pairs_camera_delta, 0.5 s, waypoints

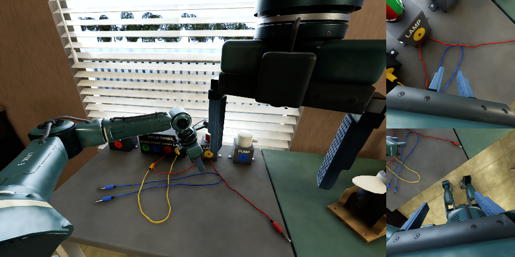R 84 33 193, 0 88 47, 87 23 -44, 110. L 23 133 608, 31 78 55, 31 46 -83, 32. Base. Camera 489, 0 -88 -47

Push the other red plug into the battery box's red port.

R: position x=+0 y=+0 z=+0 | L: position x=+97 y=+39 z=-67 rotation rx=-0.4 ry=+29.5 rz=+15.6
